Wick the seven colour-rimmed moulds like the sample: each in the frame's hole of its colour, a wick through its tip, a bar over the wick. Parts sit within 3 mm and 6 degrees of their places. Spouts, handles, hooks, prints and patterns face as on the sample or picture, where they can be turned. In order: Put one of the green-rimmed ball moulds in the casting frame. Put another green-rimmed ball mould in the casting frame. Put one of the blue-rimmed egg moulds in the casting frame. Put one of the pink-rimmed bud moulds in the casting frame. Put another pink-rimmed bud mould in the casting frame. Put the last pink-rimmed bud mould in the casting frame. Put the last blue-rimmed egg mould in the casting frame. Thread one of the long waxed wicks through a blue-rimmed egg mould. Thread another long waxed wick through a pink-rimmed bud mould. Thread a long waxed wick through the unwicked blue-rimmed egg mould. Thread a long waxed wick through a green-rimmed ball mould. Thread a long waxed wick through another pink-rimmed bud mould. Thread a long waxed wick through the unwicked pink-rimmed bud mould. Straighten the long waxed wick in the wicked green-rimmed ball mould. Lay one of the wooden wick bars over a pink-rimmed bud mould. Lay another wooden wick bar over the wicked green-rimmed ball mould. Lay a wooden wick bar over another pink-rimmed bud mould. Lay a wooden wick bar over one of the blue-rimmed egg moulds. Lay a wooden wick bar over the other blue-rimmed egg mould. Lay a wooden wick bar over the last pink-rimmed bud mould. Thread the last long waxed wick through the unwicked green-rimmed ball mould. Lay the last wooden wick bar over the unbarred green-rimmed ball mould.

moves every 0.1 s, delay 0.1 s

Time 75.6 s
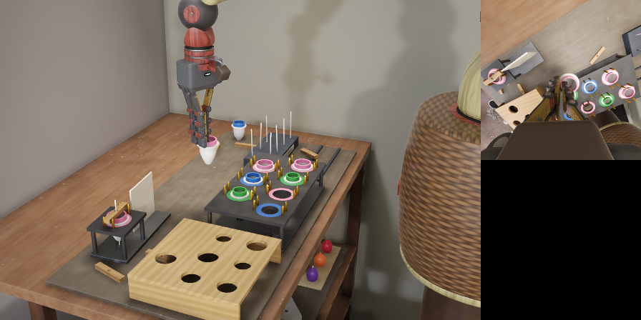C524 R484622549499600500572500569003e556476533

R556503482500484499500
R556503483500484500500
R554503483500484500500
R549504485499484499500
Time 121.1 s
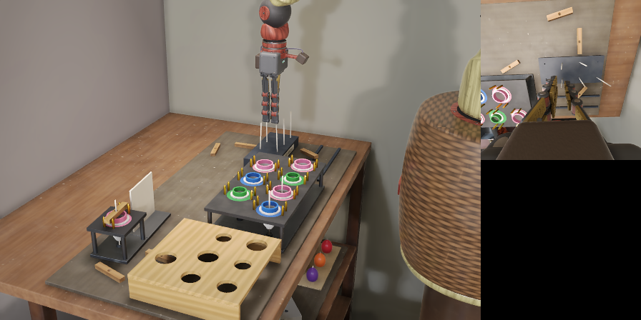C524 R524635624500600500538500593016e573485575

hold
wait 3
R502502499
R504507499
R505514499
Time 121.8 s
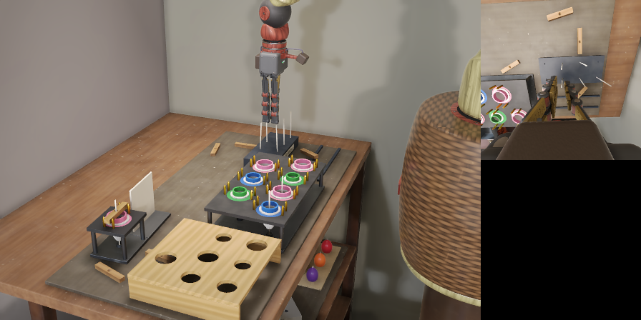C524 R524636624500600500538500593016e573485575

R504516499
R502515498
R501510498
hold
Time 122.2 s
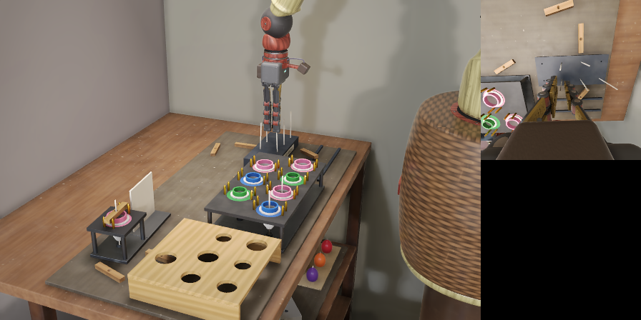C524 R525642624500600500538500593016e572489577

hold
hold
hold
R500499499500500500484
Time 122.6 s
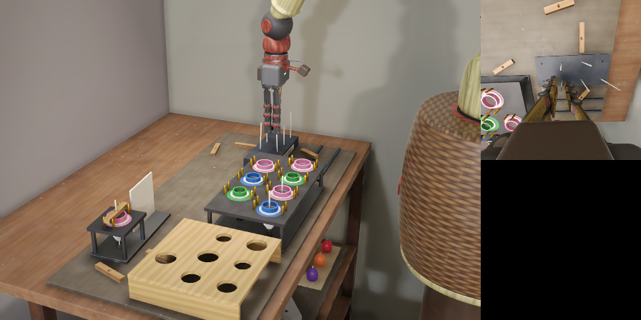C524 R525643624500600500538500593016e571490578

hold
hold
hold
hold
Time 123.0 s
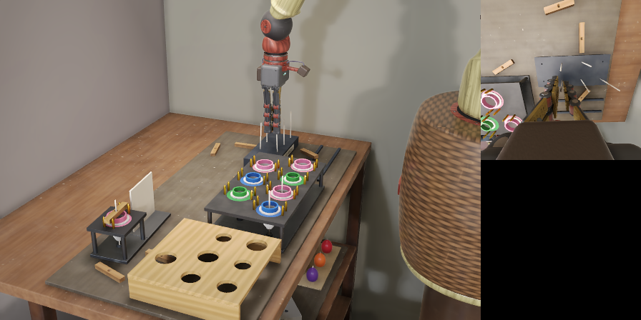C524 R525643624500600500538500593007e571490578

hold
R501498498
hold
R501497498
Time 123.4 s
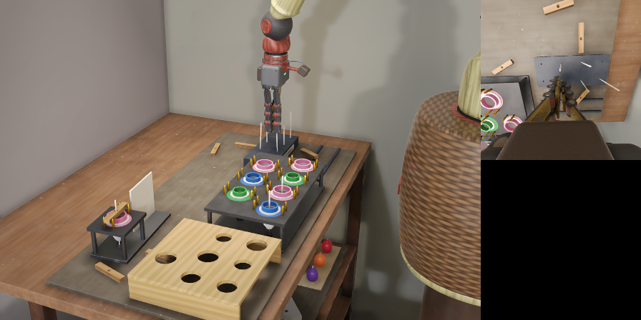C524 R525643624500600500538500593001e571490578

R501490498
R500481497
R499469494
R498461487
